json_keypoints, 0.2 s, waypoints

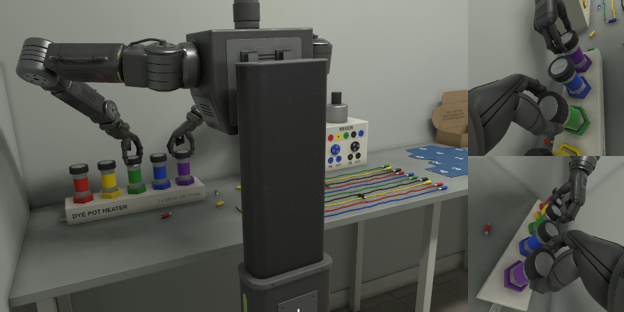R 484 58 176, 0 -1 -100, 24 97 0, 52, tips 12 7 105, 20 72 105, 5 72 105, -8 33 49, -18 34 45. L 493 236 180, 0 1 -100, -64 77 1, 52, tips 13 -7 105, 20 -72 106, 5 -72 105, -8 -34 49, -18 -33 44. Base. Camera -825 452 528, 88 -40 -27, -43 -90 -4
{"right": {"points": [483.2, 58.9, 295.5, 474.9, 23.1, 175.7, 492.2, 93.4, 175.4], "thumb": [12.3, 7.3, 104.7], "index": [20.2, 72.0, 105.3], "middle": [5.3, 72.5, 105.2], "ring": [-8.2, 33.5, 49.3], "little": [-17.5, 33.7, 44.6]}, "left": {"points": [493.2, 235.2, 300.2, 469.4, 264.0, 180.6, 515.9, 208.6, 179.9], "thumb": [13.3, -7.3, 104.9], "index": [20.0, -72.3, 105.7], "middle": [5.2, -72.3, 105.2], "ring": [-8.3, -34.0, 49.3], "little": [-17.9, -33.0, 44.4]}, "base": [0.0, 0.0, 0.000]}

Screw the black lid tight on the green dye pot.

{"right": {"points": [482.9, 58.9, 296.1, 471.4, 31.9, 176.3, 494.4, 84.3, 176.0], "thumb": [14.4, 24.7, 102.8], "index": [18.9, 63.0, 104.7], "middle": [5.3, 62.1, 103.2], "ring": [-8.2, 34.5, 47.3], "little": [-16.9, 34.0, 44.1]}, "left": {"points": [492.3, 234.8, 300.4, 483.9, 263.5, 180.7, 500.3, 208.3, 180.1], "thumb": [13.1, -24.6, 102.9], "index": [18.9, -61.5, 105.4], "middle": [4.9, -63.6, 104.1], "ring": [-8.4, -35.1, 48.0], "little": [-17.8, -34.1, 43.0]}, "base": [-0.1, 0.0, 0.000]}
